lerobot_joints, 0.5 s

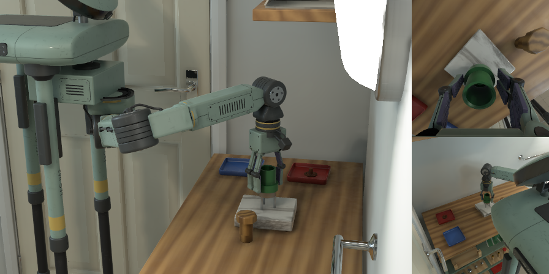R joints 61 105 -78 107 -72 96 89, 684 -41 107, 0 0 -100, -64 -77 0, 69. Torso joints 584. Base. Camera 1030 -1640 776, -29 90 -32, 95 30 -1
{"j1.pos": 61.1, "j2.pos": 105.0, "j3.pos": -78.4, "j4.pos": 107.2, "j5.pos": -72.1, "j6.pos": 96.2, "j7.pos": 88.6, "grip.pos": 57, "t1.pos": 584.2, "forward.pos": 0.0, "left.pos": 0.0, "turn_left.pos": 0.0}

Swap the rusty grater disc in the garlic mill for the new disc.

{"j1.pos": 60.2, "j2.pos": 101.8, "j3.pos": -76.2, "j4.pos": 107.1, "j5.pos": -74.4, "j6.pos": 99.4, "j7.pos": 26.6, "grip.pos": 57, "t1.pos": 584.2, "forward.pos": 0.1, "left.pos": 0.0, "turn_left.pos": 0.0}
